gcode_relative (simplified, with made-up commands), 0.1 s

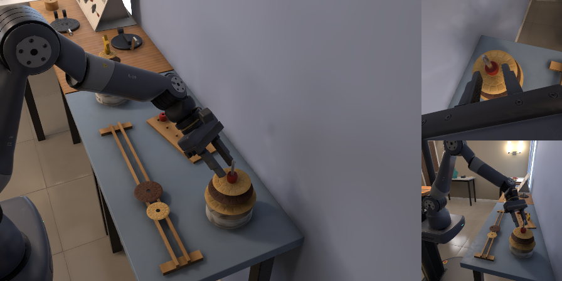R 608 -63 1034, 40 -59 -70, -83 -56 0, 37. Base. Camera 239 -704 1745, 35 68 -65, 90 -43 3

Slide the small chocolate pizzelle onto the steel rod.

G91 G1 X-14.8 Y12.3 Z-2.0 A0.0 B0.0 C-0.7 S76.6
